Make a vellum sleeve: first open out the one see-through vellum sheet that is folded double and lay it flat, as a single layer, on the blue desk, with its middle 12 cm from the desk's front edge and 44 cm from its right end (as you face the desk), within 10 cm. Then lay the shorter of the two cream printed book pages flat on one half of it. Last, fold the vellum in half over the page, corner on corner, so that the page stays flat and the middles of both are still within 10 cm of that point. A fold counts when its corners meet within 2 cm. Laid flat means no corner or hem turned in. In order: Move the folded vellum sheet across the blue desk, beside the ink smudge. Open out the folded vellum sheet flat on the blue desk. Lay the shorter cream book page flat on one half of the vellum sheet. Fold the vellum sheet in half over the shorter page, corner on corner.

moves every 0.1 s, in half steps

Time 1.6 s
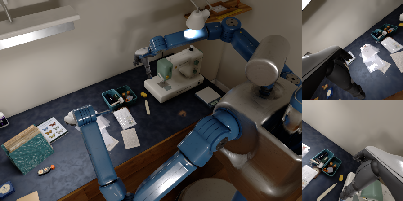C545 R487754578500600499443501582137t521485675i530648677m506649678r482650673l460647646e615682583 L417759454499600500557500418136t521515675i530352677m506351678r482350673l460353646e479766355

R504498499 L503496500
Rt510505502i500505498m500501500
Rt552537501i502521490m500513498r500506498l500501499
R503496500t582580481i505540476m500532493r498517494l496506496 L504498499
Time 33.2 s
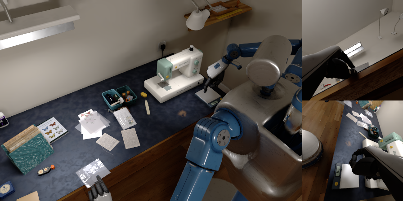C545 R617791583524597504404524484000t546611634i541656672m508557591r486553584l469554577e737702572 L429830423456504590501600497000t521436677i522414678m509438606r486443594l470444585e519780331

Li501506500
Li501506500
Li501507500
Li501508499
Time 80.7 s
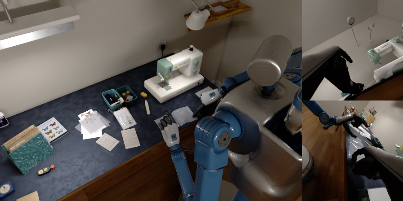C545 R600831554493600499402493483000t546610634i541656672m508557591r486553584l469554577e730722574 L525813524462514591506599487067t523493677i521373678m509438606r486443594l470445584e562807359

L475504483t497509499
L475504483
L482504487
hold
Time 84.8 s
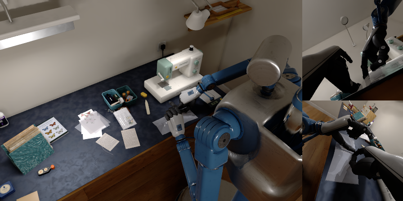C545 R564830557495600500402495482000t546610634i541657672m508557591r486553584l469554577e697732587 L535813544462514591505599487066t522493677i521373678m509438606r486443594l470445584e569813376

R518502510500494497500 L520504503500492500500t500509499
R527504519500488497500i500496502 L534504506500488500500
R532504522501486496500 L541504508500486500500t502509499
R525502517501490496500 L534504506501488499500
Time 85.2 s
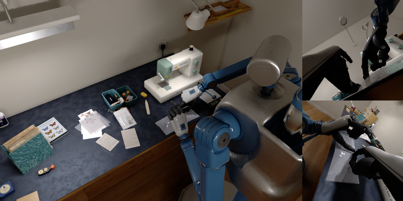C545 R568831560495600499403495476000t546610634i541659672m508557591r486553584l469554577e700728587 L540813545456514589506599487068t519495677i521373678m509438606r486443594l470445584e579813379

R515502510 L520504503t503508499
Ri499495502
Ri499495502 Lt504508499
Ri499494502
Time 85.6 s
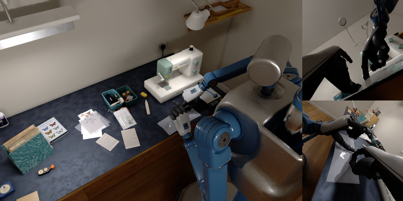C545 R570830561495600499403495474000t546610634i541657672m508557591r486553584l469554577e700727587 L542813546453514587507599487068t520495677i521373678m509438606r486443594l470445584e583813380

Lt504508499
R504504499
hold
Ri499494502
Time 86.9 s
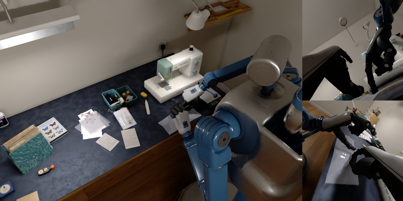C545 R570830561495600499403495474000t546610634i541655673m508557591r486553584l469554577e701726587 L541808545453515587507599487075t524502675i521373678m509438606r486443594l470445584e584812378

R483438488i499499500 L427456451499502499500t497493501
R462438475501502499500i500504499 L410478439499502499500
R434460461501506501500i501505499 L402494434499500499500t499497501
R412482452500508503500e422526515 L400496435499500499500
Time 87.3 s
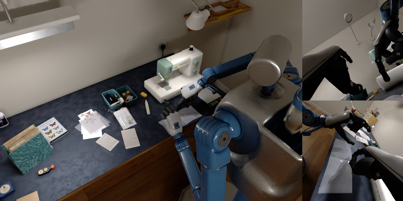C545 R564819558496600500403496476000t546610634i540654673m508557591r486553584l469554577e697725589 L524800534455517588508599485068t522495676i521373678m509438606r486443594l470445584e575810367

R400496444499510504500e407542510 L403496438496500499500
R397498444500510506500e405546506 L402494436496500499500
R399498442501510507500 L403496435
R400498444501510507500 L403496435499500499500
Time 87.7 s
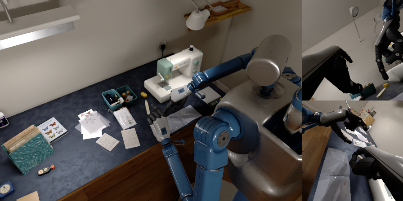C545 R546819549494600499402494482000t546610634i541655673m508557591r486553584l469554577e678733590 L507800523456520588509598482068t522494677i521373678m509438606r486443594l470445584e561806356

R400498444501510507500 L402496436496500499500
R400498444501510507500 L403496438e431468452
R400498444501510507500 L405496437496498499500e433466454
R400498444501510507500 L405496437496498499500e437462455
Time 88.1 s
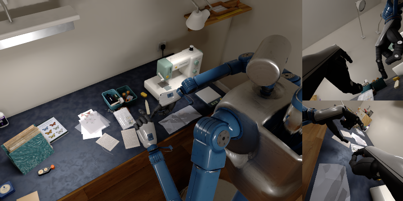C545 R523818536491600500401491490000t546610634i541655673m508557591r486553584l469554577e658744587 L485799509458523588510597480068t522494677i521373678m509438606r486443594l470445584e547799345

R400500444500510508500 L405496437496500499500
R402500445500510508500e403542463 L403494438496500499500
R402500445501510507500 L403496438496498499500
R402498445501508507500 L406496438496498499500
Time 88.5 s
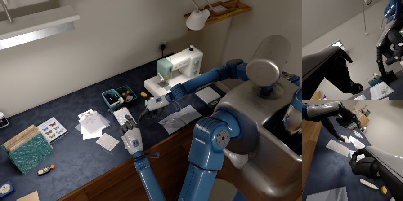C545 R503818526488599500401488497000t546610634i541655673m508557591r486553584l469554577e638752580 L465798497459526587511597477068t522494677i521373678m509438606r486443594l470445584e532790336

R403498444501510507500 L406496438496498499500
R403498444501510507500e406530444 L407496439496500499500
R403498444500510508500e406526441 L412500444496500499500
R403498446500510508500e409522438 L420504449496500499500
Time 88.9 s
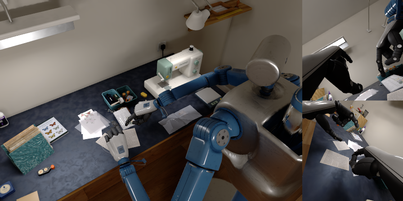C545 R482818514485599500401485503000t546610634i541655673m508557591r486553584l469554577e619757570 L446798485461529587513596474068t522494677i521373678m509438606r486443594l470445584e519778329

R413506451501508507500 L434516461
R426510455501508507500 L448524472
R442520464 L458534482
R455528471 L463538488
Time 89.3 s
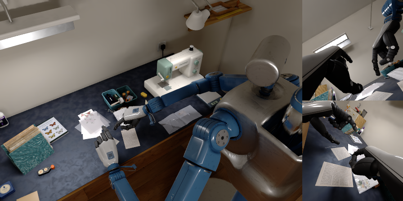C545 R466821505483598501402483509000t546610634i541655673m508557591r486553584l469554577e605761558 L434803479461530587513595473068t522494677i521373678m509438606r486443594l470445584e512773329

R462534475e464514460 L468540490
R466538474 L472536491
R471538476 L483524494
R476536478
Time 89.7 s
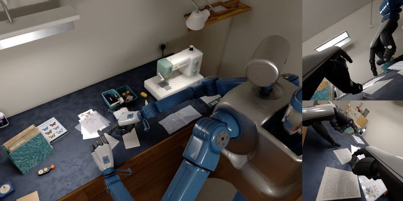C545 R459828500482598501402482509000t546610634i541655673m508557591r486553584l469554577e599764551 L427810477460529587513596474068t522494677i521373678m509438606r486443594l470445584e509775332

R486522489
R496508496
hold
hold
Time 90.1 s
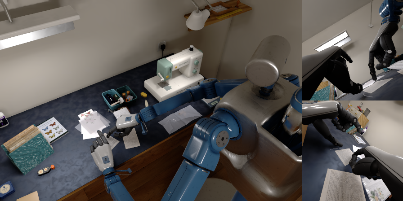C545 R456831499482598501402482508000t546610634i541655673m508557591r486553584l469554577e597765548 L427810477460530587513595473068t522494677i521373678m509438606r486443594l470445584e509775332

hold
hold
R503498500
R506498503 L504496499
L506496500
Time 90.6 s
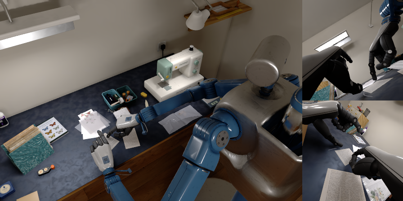C545 R456831499481598501402481508000t546610634i541655673m508557591r486553584l469554577e597766548 L427810477460530587513595473068t522494677i521373678m509438606r486443594l470445584e509775332

R504498501
hold
hold
R503508497 L499506504
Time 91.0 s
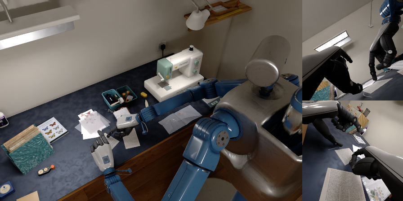C545 R457831499481598501402481508000t546610634i541655673m508557591r486553584l469554577e598766548 L428810477460530587513595473068t522494677i521373678m509438606r486443594l470445584e509775332

R503516494 L497512508
R504516496 L497510508
R503504497
L503498500
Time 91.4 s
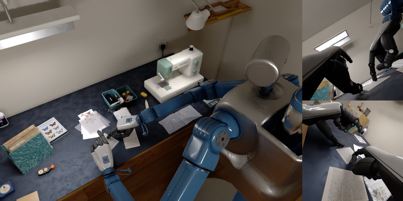C545 R457833498481598501402481508000t546610634i541657672m508557591r486553584l469554577e598767547 L427812478460530587513595473068t522494677i521373678m509438606r486443594l470445584e508776334

Ri500499500
hold
L501500499
L501504499
L503508500
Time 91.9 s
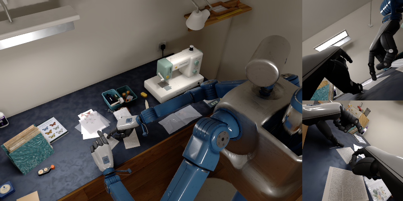C545 R457834498481598501402481509000t546610634i541657672m508557591r486553584l469554577e598767547 L427813478460530587513595473067t522494677i521373678m509438606r486443594l470445584e508776334

Ri500498501 L503510500
L503512500
L503510500t499505499
Lt499508499
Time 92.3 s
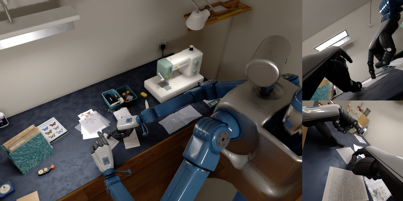C545 R457834498481598501402481509000t546610634i541657672m508557591r486553584l469554577e598767547 L427815478460530587513595473060t522487677i521373678m509438606r486443594l470445584e508777335

Ri500498501 Lt499511499
Lt500513499
Ri500497501 L501504501t500514499
Lt500516499
Lt500517498
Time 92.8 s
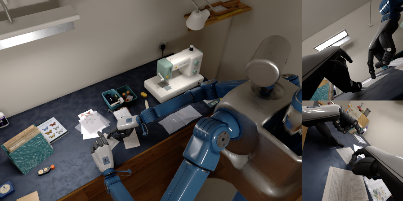C545 R457833498481598501402481509000t546610634i541656672m508557591r486553584l469554577e598767547 L427814478460531587514595473061t521488677i521373678m509438606r486443594l470445584e508777335

L501508501t499518498
Lt499518498
R501502499 Lt499518498
L503510497t499519498
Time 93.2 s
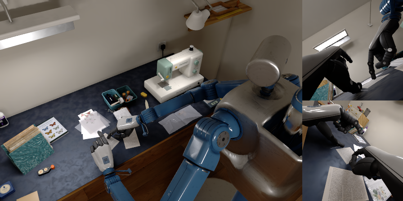C545 R457834498481598501402480509000t546610634i541656672m508557591r486553584l469554577e598767547 L427814479460531586514595472063t521489677i521373678m509438606r486443594l470445584e508777335

Lt499520497
R501502501i500498500 L503508500t499521497
Lt499522497
hold
hold
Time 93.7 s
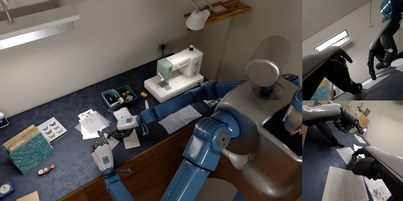C545 R457834498480598501402480508000t546610634i541656672m508557591r486553584l469554577e598768547 L427814479460530587514595473065t521491677i521373678m509438606r486443594l470445584e508777335

R506500497501502499500 L503510497t500520496
R516500487501510499500i499498501 L503508497t500519496
R527502479500518497500
R533502474500522497500 Lt499516496
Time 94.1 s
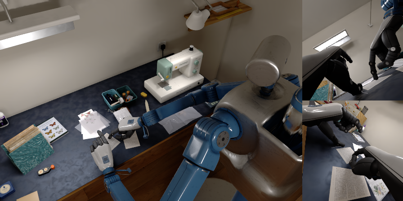C545 R460834496481598503403481516000t546610634i541657671m508557591r486553584l469554577e600771545 L427813479460530587513595473066t522493676i521373678m509438606r486443594l470445584e508777335

R536502474501522499500i500497502 Lt500515496
R534502472501522499500 L504510496
R529502478501518499500 Lt499517497
R516502487i500496502 L504510496
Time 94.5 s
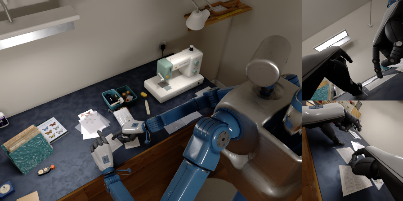C545 R466834491480598505406480529000t546610634i541658672m508557591r486553584l469554577e603777540 L427813479460530587513595473064t522491675i521373678m509438606r486443594l470445584e508777335

R507502496501504496500i500496502
Ri500495502 Lt499516497
hold
Ri500494501 L501498499500500500500
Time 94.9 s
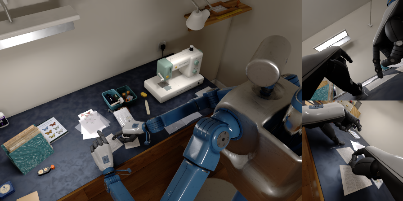C545 R466834491481598506407480530000t546610634i541658672m508557591r486553584l469554577e602778539 L427813479460530587514595473064t522491675i521373678m509438606r486443594l470445584e508776335

L504494499
L509490497
Ri499494502 L510494496499502501500t499511498
L510496499497504500500
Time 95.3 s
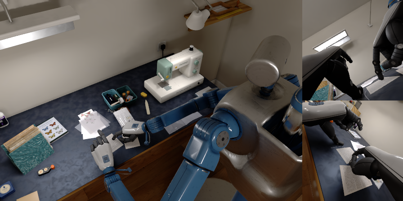C545 R466834491481598506407480530000t546610634i541657672m508557591r486553584l469554577e602778539 L428811479461532586513595471076t521502673i521373678m509438606r486443594l470445584e508775333

L508498500494506500500t499508499
Ri500494503 L511500500493508498500t499507499
L513500502492508497500t500507499
L513502502492508497500
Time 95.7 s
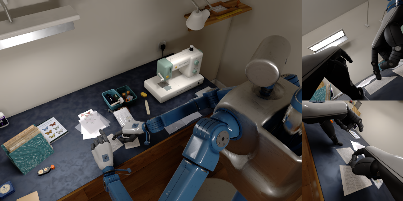C545 R466834491481598506407480530000t546610634i541656673m508557591r486553584l469554577e602778539 L429811479465536587513593466077t519503673i521373678m509438606r486443594l470445584e505771332

L513502502492508497500t501507499
L513502502492508497500
L510502502494506497500t502507499
hold
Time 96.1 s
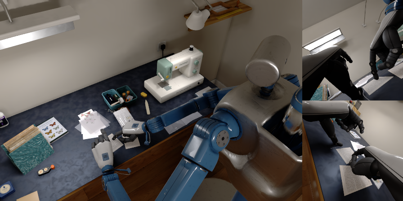C545 R466834491481598506407480530000t546610634i541656673m508557591r486553584l469554577e602778539 L431812479470541586513591461077t519504673i521373678m509438606r486443594l470445584e501766330

Lt503507499
L504502499
Ri499495501
L504500499t503500502i500502500
L504492499t502493503
L504484501t502492503
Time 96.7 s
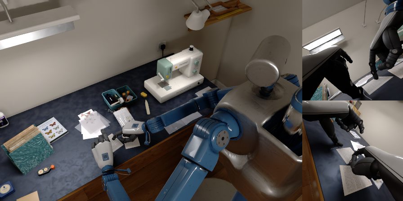C545 R466834491481598506407480530000t546610634i541656672m508557591r486553584l469554577e602778539 L431812479470541586513591461074t521502675i521375678m509438606r486443594l470445584e501765330

L503478509
L504480513t500495500
Lt500498500i500504500
Lt500501500i500500501
